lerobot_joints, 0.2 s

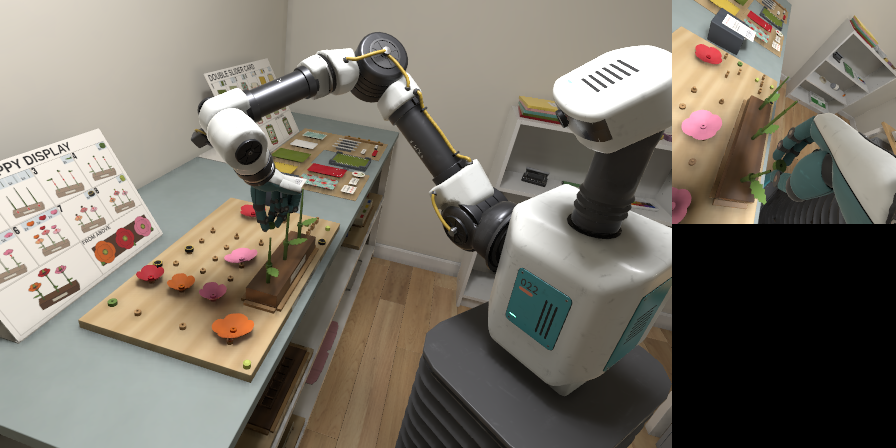R joints -9 135 94 -61 104 -23, 345 -428 210, 0 0 -100, -89 -45 0, 11, tips 15 35 125, 23 60 125, 6 61 125, -10 41 61, -22 40 55. Torso joints 227. Base. Camera 653 218 618, -51 -71 -49, -84 53 11
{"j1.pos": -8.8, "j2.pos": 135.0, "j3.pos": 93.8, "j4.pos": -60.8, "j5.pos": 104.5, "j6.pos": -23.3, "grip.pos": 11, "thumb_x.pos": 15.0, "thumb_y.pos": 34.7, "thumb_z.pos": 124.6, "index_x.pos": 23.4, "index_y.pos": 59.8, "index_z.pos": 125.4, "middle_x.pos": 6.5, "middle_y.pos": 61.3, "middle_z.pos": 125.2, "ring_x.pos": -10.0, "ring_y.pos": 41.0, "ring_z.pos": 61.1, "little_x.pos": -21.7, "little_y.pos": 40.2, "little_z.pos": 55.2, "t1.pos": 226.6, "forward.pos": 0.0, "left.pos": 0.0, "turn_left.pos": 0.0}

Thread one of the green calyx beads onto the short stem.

{"j1.pos": -11.9, "j2.pos": 136.5, "j3.pos": 94.8, "j4.pos": -60.9, "j5.pos": 102.6, "j6.pos": -21.2, "grip.pos": 0, "thumb_x.pos": 15.0, "thumb_y.pos": 39.4, "thumb_z.pos": 122.8, "index_x.pos": 22.9, "index_y.pos": 58.9, "index_z.pos": 124.2, "middle_x.pos": 6.4, "middle_y.pos": 59.2, "middle_z.pos": 124.5, "ring_x.pos": -10.1, "ring_y.pos": 41.2, "ring_z.pos": 61.6, "little_x.pos": -20.5, "little_y.pos": 39.9, "little_z.pos": 55.6, "t1.pos": 226.6, "forward.pos": 0.1, "left.pos": 0.1, "turn_left.pos": 0.0}
